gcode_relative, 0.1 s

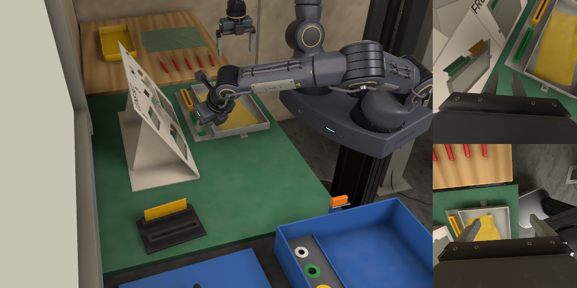R 226 -381 142, 0 0 -100, -94 34 0, 110. L 557 -110 93, 2 -51 -86, -100 -4 0, 28. Base. Camera 1109 719 783, -46 -65 -61, -81 59 -1

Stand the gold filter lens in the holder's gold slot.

T1 G91 G1 X-0.1 Y0.4 Z0.2
T2 G91 G1 X8.6 Y19.0 Z1.8 A-0.2 B-0.2 C4.0 S28.1
